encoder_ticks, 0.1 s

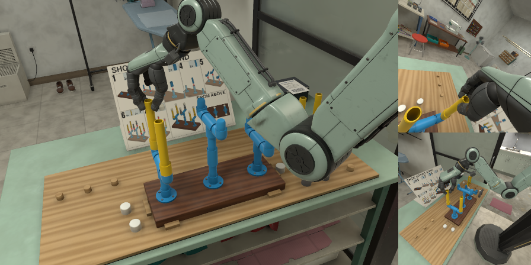R joints -15 21 109 14 -90 -17, 636 219 304, 7 5 -100, 80 59 9, 11, tips 20 40 148, 31 70 150, 8 71 150, -14 51 67. Torso joints 825. Base. Camera -80 436 695, 75 -37 -55, -47 -88 -6
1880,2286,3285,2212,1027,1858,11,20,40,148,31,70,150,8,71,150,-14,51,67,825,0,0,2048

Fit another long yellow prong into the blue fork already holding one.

1880,2288,3286,2212,1025,1859,12,20,40,148,31,71,150,8,72,150,-14,51,67,825,0,0,2048
